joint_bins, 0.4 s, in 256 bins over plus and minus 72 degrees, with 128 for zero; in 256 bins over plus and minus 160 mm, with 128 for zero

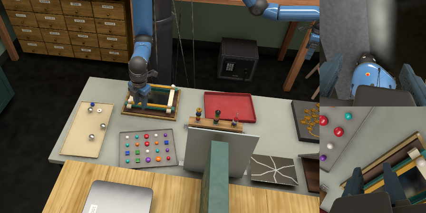R joints 33 1 113 0 -113 35, 384 -419 138, 1 0 -100, -93 -37 -1, 34. L joints 35 36 66 1 -102 0, 546 528 170, 0 0 -100, 57 -82 0, 94. Torso joints 826. Base. Camera 1187 -816 1078, -58 36 -73, 53 85 0

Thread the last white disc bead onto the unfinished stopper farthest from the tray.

155 122 128 129 135 105 91 128 128 128 128 128 128 255 128 128 128 128
